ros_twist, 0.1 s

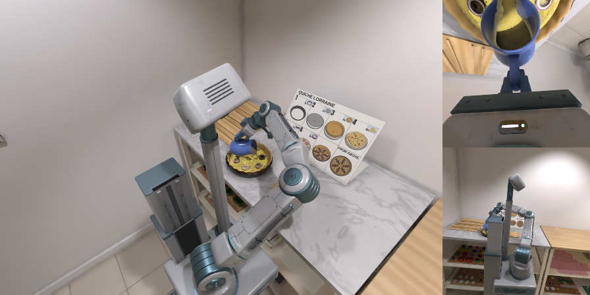R -305 431 151, -58 -33 -74, 49 -87 0, 13. Base. Camera 358 -87 820, -64 40 -65, 60 79 -10

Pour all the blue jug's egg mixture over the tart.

twist: {linear: {x: 0.003, y: 0.000, z: 0.007}, angular: {x: -0.09, y: 0.04, z: 0.00}}
gripper: {position: 0.000}
cmd_vel: {linear: {x: 0.000, y: 0.000}, angular: {z: 0.00}}
